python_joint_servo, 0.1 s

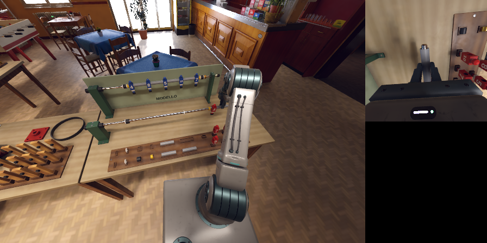R joints 18 49 -2 74 2 58 61, 650 -208 149, 0 0 -100, -99 -13 0, 20. Torso joints 537. Base. Camera 1 143 765, 65 -6 -76, -9 -100 0
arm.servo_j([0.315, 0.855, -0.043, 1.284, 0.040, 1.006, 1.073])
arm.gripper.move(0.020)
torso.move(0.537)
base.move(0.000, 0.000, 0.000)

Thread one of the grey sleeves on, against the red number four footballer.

arm.servo_j([0.310, 0.853, -0.042, 1.288, 0.042, 1.006, 1.077])
arm.gripper.move(0.000)
